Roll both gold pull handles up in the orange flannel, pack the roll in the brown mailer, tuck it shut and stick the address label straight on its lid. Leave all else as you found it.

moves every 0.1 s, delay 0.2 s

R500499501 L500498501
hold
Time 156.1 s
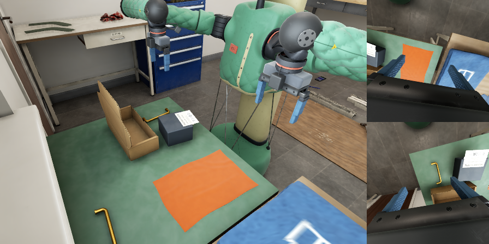C538 R479597475500600500556500417110e431559590 L571589377500600500557500418110e692567385

L501499502
Re499501497 L501499502e498496499
R501499502 Le498493499
hold
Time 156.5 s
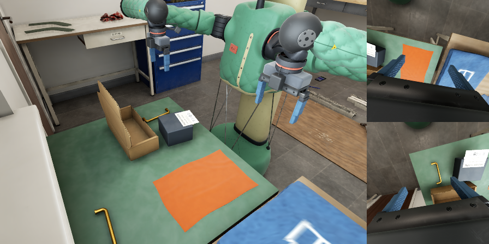C538 R479597474500600500556500417110e431559590 L571589377500600500557500418110e692567385

Re499499496 Le498493499
Re499498496 Le498491499
Re499496496 Le498489499
Re498497497 Le499490499
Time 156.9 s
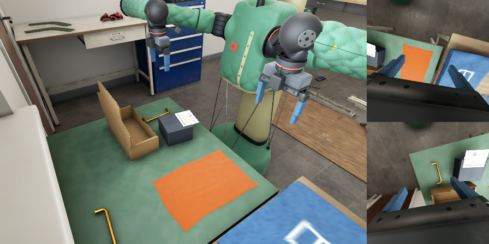C538 R479597475500600500556500417110e431557590 L571589377500600500557500418110e693566385

Re498495496 Le499488499
Re498495496 Le499487499
Re499495496 Le499487499
R500499501e499494496 L500499501e499485499
